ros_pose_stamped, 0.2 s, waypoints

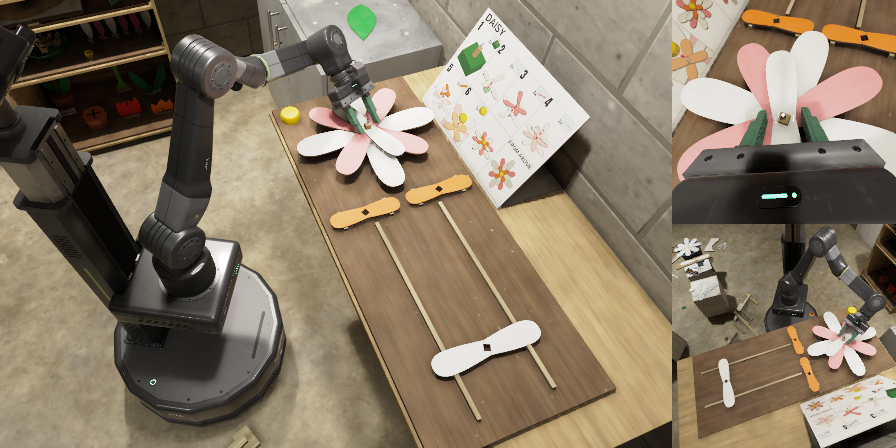R 493 363 894, 53 -42 -74, -62 -78 0, 49. Base. Camera 541 -619 1873, -7 56 -83, 99 14 1
pose: {position: {x: 0.4933, y: 0.3630, z: 0.8935}, orientation: {x: 0.880, y: -0.306, z: 0.343, w: 0.119}}
gripper: {position: 0.0486}
base: {forward: 0.0000, left: 0.0000, turn_left: 0.000}

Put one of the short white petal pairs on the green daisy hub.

pose: {position: {x: 0.4883, y: 0.3672, z: 0.9047}, orientation: {x: 0.880, y: -0.306, z: 0.343, w: 0.119}}
gripper: {position: 0.0516}
base: {forward: -0.0002, left: -0.0001, turn_left: 0.000}
